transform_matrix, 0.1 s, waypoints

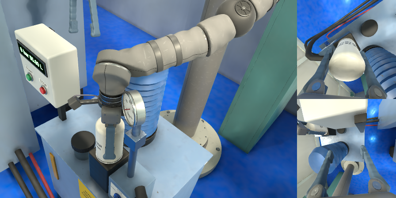R 582 -120 388, 16 30 -94, 20 -94 -27, 95. L 679 182 201, 1 0 -100, -59 -81 -1, 92. Camera 954 569 791, -55 -52 -66, -76 64 12
right matrix: 0.966 0.200 0.163 0.582 0.144 -0.942 0.304 -0.120 0.215 -0.270 -0.939 0.388; gripper: 0.095
left matrix: 0.805 -0.593 0.012 0.679 -0.593 -0.805 0.003 0.182 0.008 -0.009 -1.000 0.201; gripper: 0.092

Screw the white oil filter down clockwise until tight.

right matrix: 0.966 0.201 0.162 0.582 0.147 -0.945 0.293 -0.120 0.212 -0.259 -0.942 0.388
left matrix: 0.992 0.124 0.028 0.681 0.124 -0.992 0.018 0.181 0.030 -0.015 -0.999 0.200; gripper: 0.093
